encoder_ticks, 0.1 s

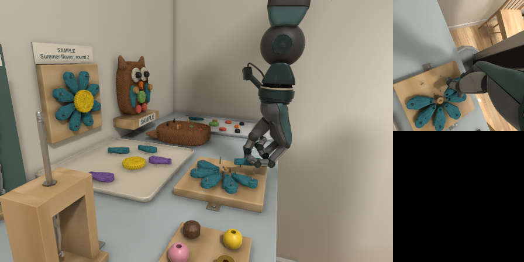R joints -22 39 140 1 156, 362 122 52, 42 44 -80, -55 -58 -60, 0, tips 45 55 115, 21 42 63, 5 39 109. Torso joints 717. Base. Camera 154 565 259, 60 -75 -29, -78 -63 3
1798,2492,3636,2062,3820,0,45,55,115,21,42,63,5,39,109,717,0,0,2048

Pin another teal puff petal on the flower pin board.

1797,2494,3634,2064,3811,0,40,57,115,21,41,64,5,38,109,717,0,0,2048
